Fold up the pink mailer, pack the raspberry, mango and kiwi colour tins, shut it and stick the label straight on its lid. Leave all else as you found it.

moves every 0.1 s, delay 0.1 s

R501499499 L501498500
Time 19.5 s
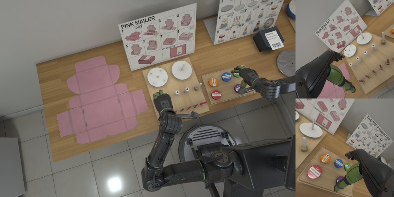C577 R617731322500600500483500598096t515488623i521606624m504606625r487607622l472604602e697691311 L519717286500600500518500402096t515512623i521394624m504394625r487393622l472396602e504714205

R501497499 L501497500
R501493500e499494500 L502493500e500494500
R501487500e499488500 L502487500e500489501
R501482500e499483500 L501480500e500483500
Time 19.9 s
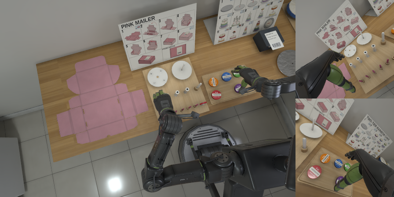C577 R617728322501600500483500598096t515488623i521606624m504606625r487607622l472604602e697690311 L519715286500600500518500402096t515512623i521394624m504394625r487393622l472396602e504713205

R501478499e499480500 L501476500e503467491
R501475499e499477499 L502473501e504461489
R502477499e499479499 L502476500e502472496
R502481499e499482500 L501480500e500483500
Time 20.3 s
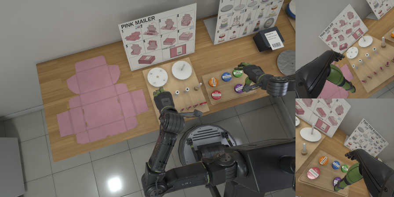C577 R617718322500600500483500598096t515488623i521606624m504606625r487607622l472604602e697679310 L519704286500600500518500402096t515512623i521394624m504394625r487393622l472396602e505697201

R501483500e499483501 L501482500e499487502
R501481500e499481501 L501480500e499485502
R501479499e499479500 L502479500e499482501
R501478499e499479500 L502478500e500479500
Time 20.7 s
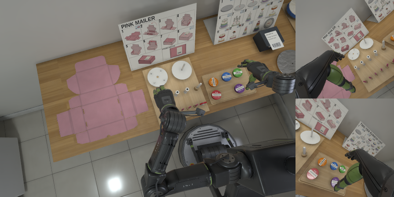C577 R617709322501600500483500598096t515488623i521606624m504606625r487607622l472604602e697671311 L519696286500600500518500402096t515512623i521394624m504394625r487393622l472396602e505689202

R501478499e499479500 L502477499e500478499
R502478499e499479500 L501477499e500479500
R502478499e499479500 L501478500e500481501
R501479499e499479500 L501478500e499482501
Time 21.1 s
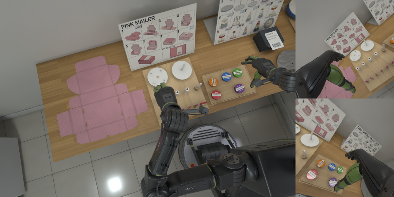C577 R617701322501600500483500598096t515488623i521606624m504606625r487607622l472604602e697664311 L519688286500600500518500402096t515512623i521394624m504394625r487393622l472396602e505682201

R501479499e499479500 L502478499e500481501
R501480499e499480500 L502479499e499483502
R502480499e499481500 L502480499e499483501
R501480499e499481500 L502479499e500481500
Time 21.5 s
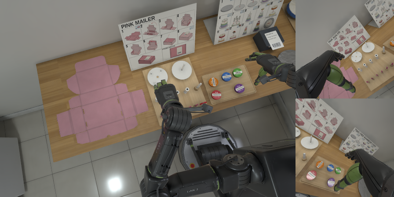C577 R617692322501600500483500598096t515488623i521606624m504606625r487607622l472604602e697655310 L519679286500600500518500402096t515512623i521394624m504394625r487393622l472396602e505673202

R501481499e499481500 L501480499e500482500
R501484499e499483501 L501484499e498492506
R502489499e499488502 L501489499e495506514
Re499495501 L502495500e497508510
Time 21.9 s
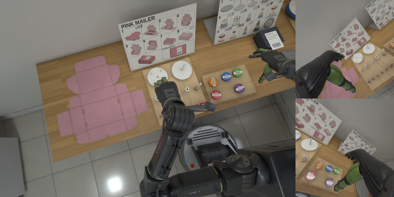C577 R617685322500600500483500598096t515488623i521606624m504606625r487607622l472604602e697646311 L519671286500600500518500402096t515512623i521394624m504394625r487393622l472396602e504668204

hold
hold
hold
hold
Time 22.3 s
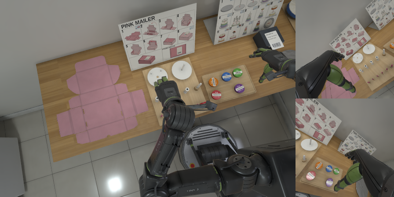C577 R617685322501600500483500598096t515488623i521606624m504606625r487607622l472604602e697646311 L519671286500600500518500402096t515512623i521394624m504394625r487393622l472396602e504668205

hold
R500500499499500501500
R498502497497500503500
R496503493495501506500e501503501
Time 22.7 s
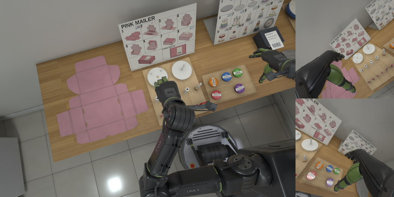C577 R616685322499600498483502598096t515488623i521606624m504606625r487607622l472604602e697646311 L519671286500600500518500402096t515512623i521394624m504394625r487393622l472396602e504668205

R493505489492502509500e503504501
R491506486489503511500e504507502
R489506483485504514500e505510503
R486505480482505517500e506512503
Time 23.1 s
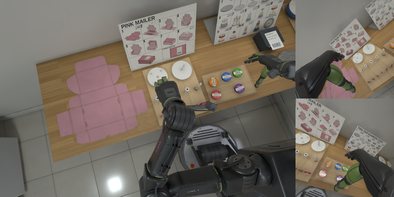C577 R612688317485598485485513598096t515488623i521606624m504606625r487607622l472604602e698648312 L519671286500600500518500402096t515512623i521394624m504394625r487393622l472396602e504668204

R484503477479507518500e507513503
R483499474475509520500e508515503 L501499499
R482495472471510521500e510517502
R483489471466512522500e511519502
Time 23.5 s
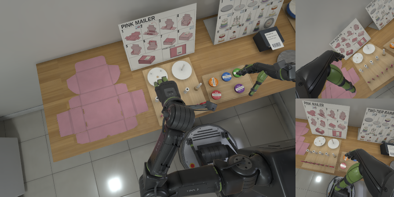C577 R603688305456579457489543590096t515488623i521606624m504606625r487607622l472604602e702654313 L519671286500600500518500402096t515512623i521394624m504394625r487393622l472396602e504668205

R484482473462515522500e513521502
R486475477458517522500e513522501 Le500499499
R488469481454518521500e514523500
R492463489450518520500e515524498
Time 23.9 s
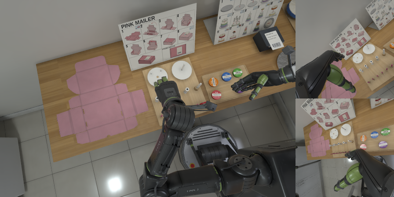C577 R594676293422517440484587546096t515488623i521606624m504606625r487607622l472604602e709665313 L519671286500600500518500402096t515512623i521394624m504394625r487393622l472396602e504668205

R496459498446519519500e516525497
R501456509441519518500e516526496
R506457519438517518500e516526495
R511458530436516518500
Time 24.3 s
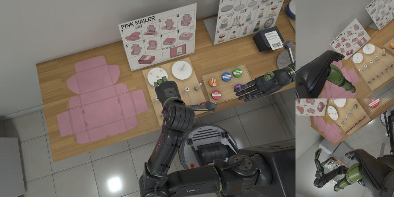C577 R592658296412462471466592481096t515488623i521606624m504606625r487607622l472604602e714672312 L519671286500600500518500402096t515512623i521394624m504394625r487393622l472396602e504668205

R515462538436514517500
R518466546435512518500
R520474553436511520500
R523485557438510520500
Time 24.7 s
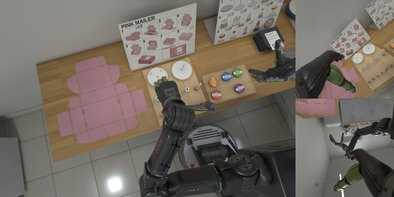C577 R599642317426446541438529427096t515488623i521606624m504606625r487607622l472604602e720681310 L519671286500600500518500402096t515512623i521394624m504394625r487393622l472396602e504669205

R526496560440511520500
R530507562444514519500e502517496
R535518561448516517500e503516495
R539527556452517514500e505512495
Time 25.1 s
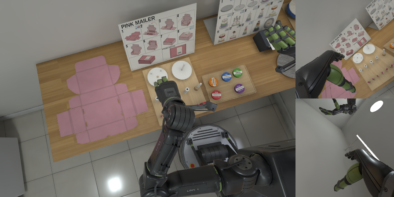C577 R613646349453494588429443458096t515488623i521606624m504606625r487607622l472604602e723690307 L519671286500600500518500402096t515512623i521394624m504394625r487393622l472396602e504669205

R542533549456519512500e506508495 Le500498498
R543539540459520510500
R543543531461520509500
R542545521463519507500
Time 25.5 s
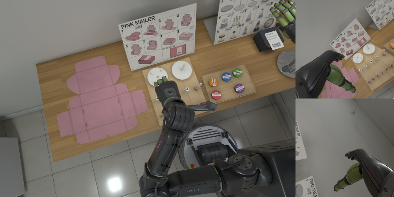C577 R632665368476546585438425523096t515488623i521606624m504606625r487607622l472604602e726693305 L519671286500600500518500402096t515512623i521394624m504394625r487393622l472396602e504668205

R540545512465518506500e505505496
R538545504466517504500e504506496
R535542496469516503500e504504496
R533538491471515502500e505502496
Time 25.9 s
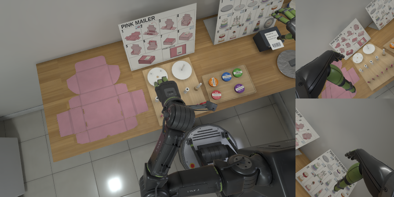C577 R647684370488579560453442567096t515488623i521606624m504606625r487607622l472604602e728695303 L519671286500600500518500402096t515512623i521394624m504394625r487393622l472396602e504668205

R530534486473513501500e504502497
R527529483475511500500e503502497
R524525482478510499500
R521521482481509499500
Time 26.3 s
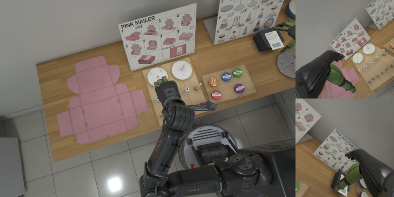C577 R659699362496596526469474591096t515488623i521606624m504606625r487607622l472604602e731696301 L519671286500600500518500402096t515512623i521394624m504394625r487393622l472396602e504668205

R518516482484508498500
R516512484486506498500
R513509486488504499500
R510507489491503499500e499503500
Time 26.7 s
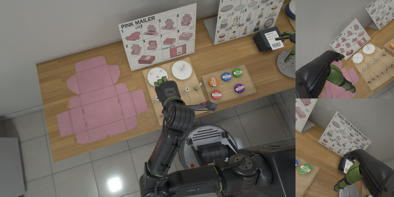C577 R667707354500600501479499598096t515488623i521606624m504606625r487607622l472604602e733696299 L519671286500600500518500402096t515512623i521394624m504394625r487393622l472396602e504669205

R507505492494503499500
R504502495496502499500
R502500497
hold
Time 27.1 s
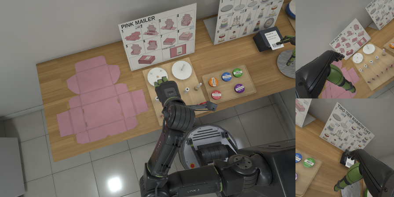C577 R669709351501600495482506598096t515488623i521606624m504606625r487607622l472604602e733697299 L519671286500600500518500402096t515512623i521394624m504394625r487393622l472396602e504668205

R501499499
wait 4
R502498498
hold
hold
hold
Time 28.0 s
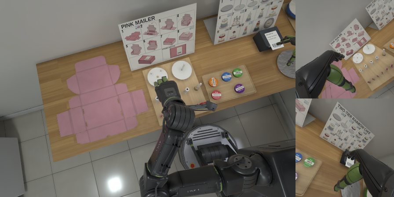C577 R669708351501600495482506598096t515488623i521606624m504606625r487607622l472604602e733696299 L519671286500600500518500402096t515512623i521394624m504394625r487393622l472396602e504668205

L501500499
L501503502
L501509506500499498500e499508509
L502516512499498497500e498517514
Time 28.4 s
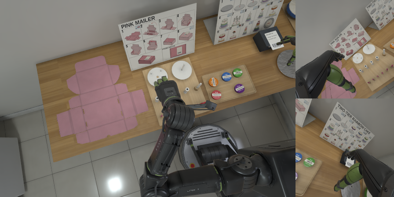C577 R669708351501600495482506598096t515488623i521606624m504606625r487607622l472604602e733696299 L519672287501600500519500402096t515512623i521394624m504394625r487393622l472396602e504669205

L503523519498497496500e497522523
L507529525498497496500e499524528
L514533531498498497500e501528533
L521534534497499497500e504529540
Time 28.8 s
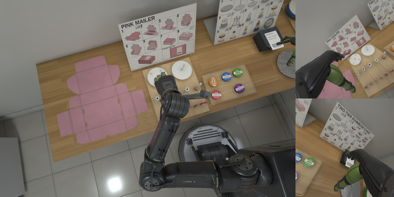C577 R669709351501600495482506598096t515488623i521606624m504606625r487607622l472604602e733696299 L522686299508600496523495403096t515512623i521394624m504394625r487393622l472396602e503681218

L529533537497499498500
L536532538498500500500
L542529537499501501500
L546524534500502502500
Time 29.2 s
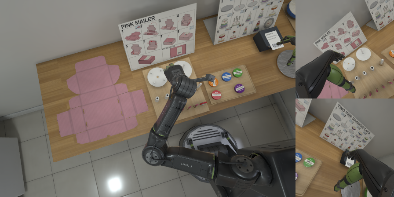C577 R669708351501600495482506598096t515488623i521606624m504606625r487607622l472604602e733696299 L536701316510599492523490403096t515512623i521394624m504394625r487393622l472396602e508692239

L546518530501503504500e520513541
R501499499 L544513525502503504500e520507537
L539509520502502504500e519505532
L532506515502502503500
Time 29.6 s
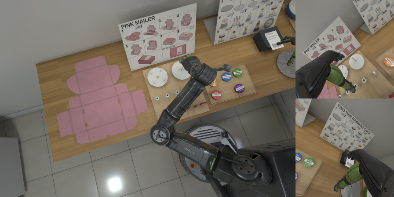C577 R670709351501600495482506598096t515488623i521606624m504606625r487607622l472604602e733696299 L553707327504600493520492402096t515512623i521394624m504394625r487393622l472396602e515696253

L523503509502502502500
L512501504
L504499500
hold
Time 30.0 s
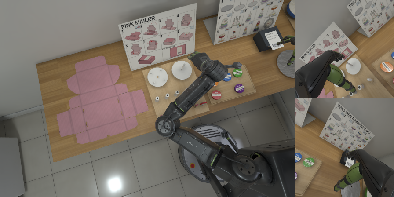C577 R670708351501600495482506598096t515488623i521606624m504606625r487607622l472604602e733696299 L561709332501600495518494402096t515512623i521394624m504394625r487393622l472396602e520698261

hold
L500499499
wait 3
L501498498
hold
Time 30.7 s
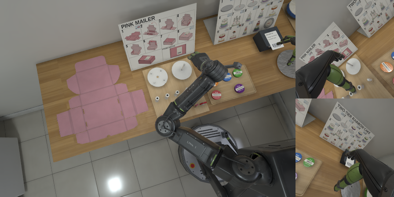C577 R670708351501600495482506598096t515488623i521606624m504606625r487607622l472604602e733696299 L561709332501600495518494402096t515512623i521394624m504394625r487393622l472396602e520698261

hold
hold
B500501500
B499505501
B498510501
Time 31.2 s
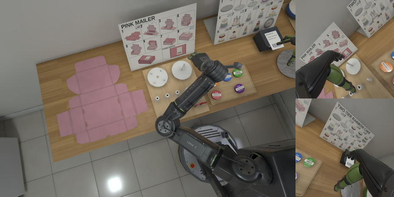C577 R669709351501600495482506598096t515488623i521606624m504606625r487607622l472604602e732696299 L561708331501600495518494402096t515512623i521394624m504394625r487393622l472396602e519698260

B497515502
B496520503
B495525503
B494530503
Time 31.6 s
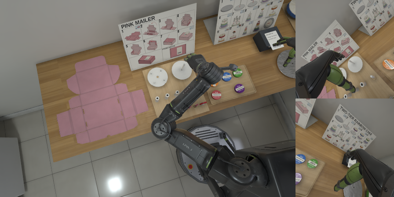C577 R662709348501600495482506598096t515488623i521606624m504606625r487607622l472604602e723696297 L553708328501600495519494402096t515512623i521394624m504394625r487393622l472396602e511697256

B494534504
B493538505
B492542506
B491546506
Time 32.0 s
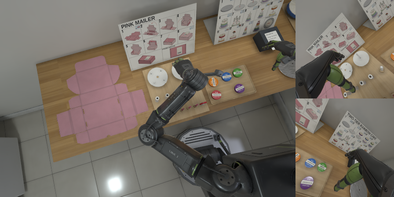C577 R648708344501600495481506598096t515488623i521606624m504606625r487607622l472604602e712696293 L540708322501600495520494402096t515512623i521394624m504394625r487393622l472396602e499698251

B490550506
B490554507
B489556507
B489558507
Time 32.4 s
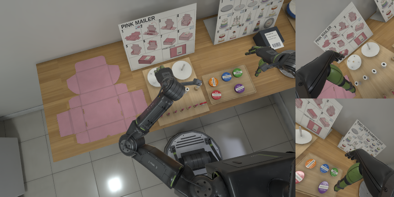C577 R625709336501600495479506598096t515488623i521606624m504606625r487607622l472604602e689696287 L517708312501600495522494403096t515512623i521394624m504394625r487393622l472396602e478697240

B488561508
B488563508
B488565508
B487566508
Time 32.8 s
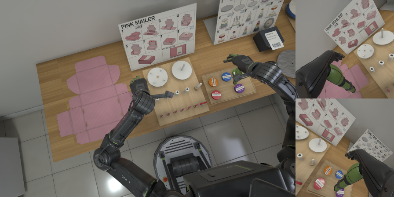C577 R593708324502600495476506597096t515488623i521606624m504606625r487607622l472604602e655696275 L486708298502600495524494403096t515512623i521394624m504394625r487393622l472396602e445698223

B487567509
B487568509
B487567509
B487567508
